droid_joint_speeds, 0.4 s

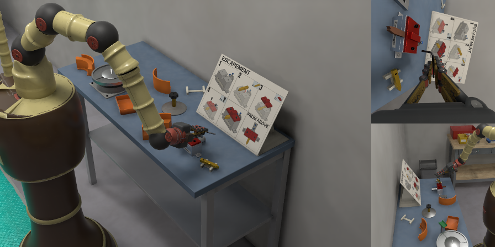R joints 61 44 40 70 85 65 -67, 554 -437 134, 85 34 -41, 35 23 91, 4. Torso joints 389. Base. Camera -356 -1879 1380, 41 71 -58, 86 -51 -1

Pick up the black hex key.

[0.01, 0.05, 0.02, -0.03, 0.03, 0.00, -0.05, 1.00, 0.000, 0.000, 0.000, 0.000]
